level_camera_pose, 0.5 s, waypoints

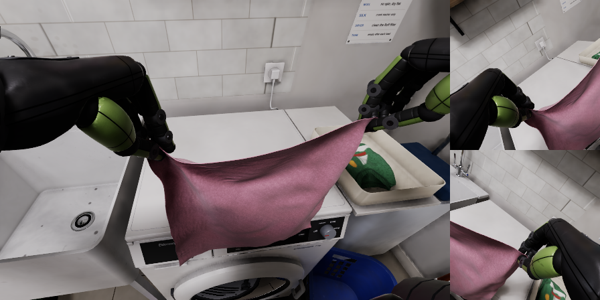R 198 145 217, -26 95 20, -36 -28 89, 0, tips 15 44 122, 21 55 125, 4 54 124, -12 51 122, -28 53 109. L -72 144 167, 25 92 29, -14 33 -93, 0, tips 10 -41 124, 21 -49 125, 4 -52 127, -13 -47 122, -28 -49 110. Base. Head -18 42. Camera 1317, 0 67 74, 100 0 0
R549536304474595520464472589000t500500500i500500500m500500500r500500500l500500500 L482536292525592529486533407000t500500500i500500500m500500500r500500500l500500500 B500500500 E500500

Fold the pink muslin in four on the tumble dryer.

R549547308474595520464472589000t501507497i499493497m500499499l500501500 L481547296525592529486533407000t506483494i500508497m501508496 E499501
